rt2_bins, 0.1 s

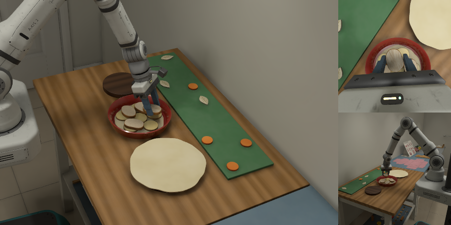R 576 7 76, 24 -24 -94, -70 -71 0, 49. Base. Camera 77 -1245 1125, 32 72 -62, 93 -37 5

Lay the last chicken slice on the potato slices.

0 128 128 124 128 128 128 144 128 128 128
